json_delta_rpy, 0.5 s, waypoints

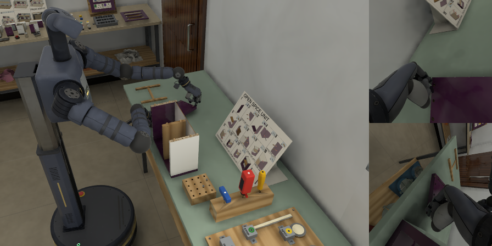R 441 46 894, 58 -11 -81, -9 98 -20, 0, tips 21 43 80, 18 43 123, 6 43 74, -10 40 66, -22 38 60. L 698 212 898, -1 -1 -100, -89 45 1, 0, tips 21 -44 80, 16 -57 127, 6 -43 74, -10 -40 66, -23 -39 60. Base. Camera 315 -1397 2086, 15 76 -63, 98 -19 1

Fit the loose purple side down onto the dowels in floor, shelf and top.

{"right": {"position": {"x": -1.0, "y": 11.7, "z": 31.3}, "rotation": {"roll": 0.2, "pitch": -0.6, "yaw": 0.1}, "thumb": {"thumb_x": 0.4, "thumb_y": 1.3, "thumb_z": 0.2}, "index": {"index_x": -3.9, "index_y": 18.2, "index_z": 4.9}, "middle": {"middle_x": -0.4, "middle_y": 0.0, "middle_z": -0.4}, "ring": {"ring_x": 0.0, "ring_y": 0.0, "ring_z": -0.1}, "little": {"little_x": 0.5, "little_y": -0.1, "little_z": 0.6}}, "left": {"position": {"x": -9.2, "y": 5.5, "z": 28.1}, "rotation": {"roll": -0.3, "pitch": 0.4, "yaw": -0.5}, "thumb": {"thumb_x": 0.0, "thumb_y": -0.1, "thumb_z": 0.1}, "index": {"index_x": 3.8, "index_y": 23.4, "index_z": -8.3}, "middle": {"middle_x": 0.0, "middle_y": 0.0, "middle_z": -0.1}, "ring": {"ring_x": 0.1, "ring_y": 0.6, "ring_z": 0.6}, "little": {"little_x": -0.1, "little_y": -0.1, "little_z": 0.4}}}
